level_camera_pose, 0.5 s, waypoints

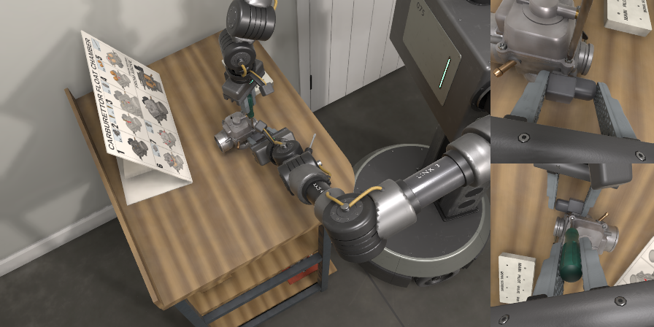R -115 1018 752, 0 100 0, -56 0 -83, 18. L -97 1156 741, -40 58 71, 87 0 49, 50. Base. Camera 1989, -10 86 49, 99 12 0
R471754438500600500444500417018 L476789435460558571587500549050 B500500500

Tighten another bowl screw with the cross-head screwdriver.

R471755438500600500400500507008 L476789435460558571587500549041
